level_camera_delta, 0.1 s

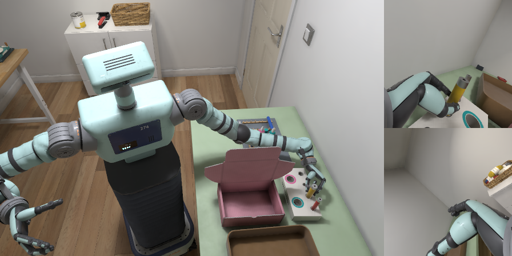R -318 535 231, 99 -10 10, 10 2 -99, 81, tips 13 -10 103, 18 89 104, 3 90 105. L 479 928 525, -49 39 -78, -84 2 54, 9, tips 13 -22 105, 13 -50 106, 6 -38 53. Base. Camera 1804, -1 72 70, 100 2 0

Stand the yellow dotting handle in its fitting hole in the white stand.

R500500500 L501504500500500500491t502487497i502512496m500500500 B500500500
